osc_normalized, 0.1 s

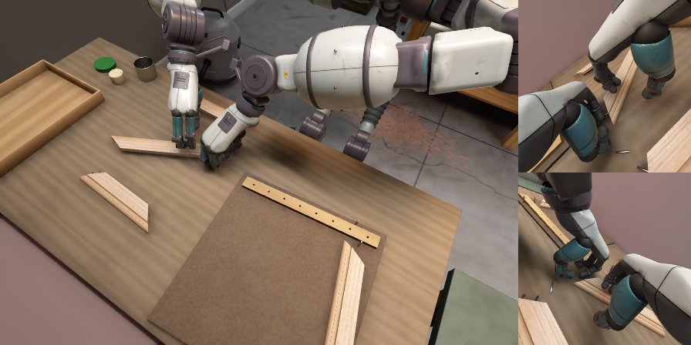R 727 -250 37, 11 5 -99, 89 44 12, 53, tips 21 21 153, 30 95 155, 6 94 154. L 721 -155 0, -10 -5 -99, -96 26 9, 3, tips 24 -41 133, 27 -75 135, 9 -54 92. Base. Camera 1097 162 640, -49 -27 -83, -53 85 3

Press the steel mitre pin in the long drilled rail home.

[0.000, 0.000, 0.000, 0.000, 0.000, 0.000, 0.17, 0.000, 0.000, 0.000, 0.000, 0.000, 0.000, 0.000, 0.000, 0.000, 0.000, 0.000, 0.000, 0.000, 0.000, 0.000, 0.94, 0.000, 0.000, 0.000, 0.001, 0.006, 0.007, 0.000, 0.000, 0.000, 0.000, 0.000, 0.000]
